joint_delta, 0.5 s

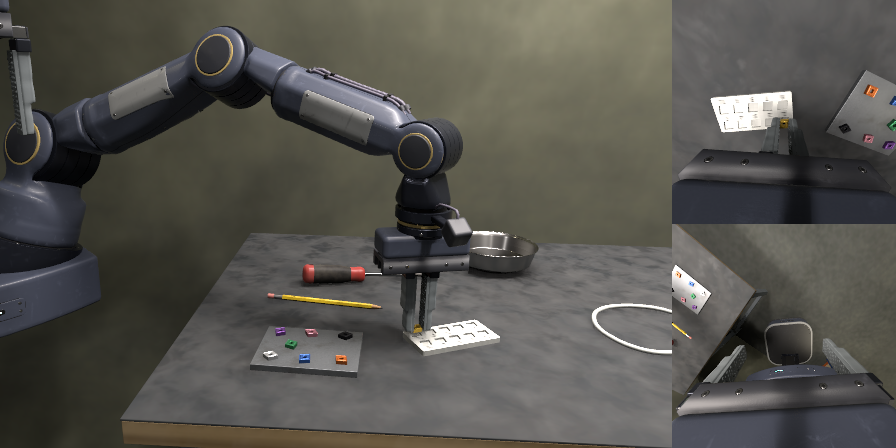R joints -34 34 9 69 -20 91 43, 446 15 1137, 0 0 -100, 0 -100 0, 110. L joints 25 57 5 42 -24 74 -48, 607 467 877, 0 0 -100, -51 -86 0, 12. Torso joints 504. Camera 1034 -63 1194, -71 64 -27, 67 75 2

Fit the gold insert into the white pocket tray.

L501500499507499492502488
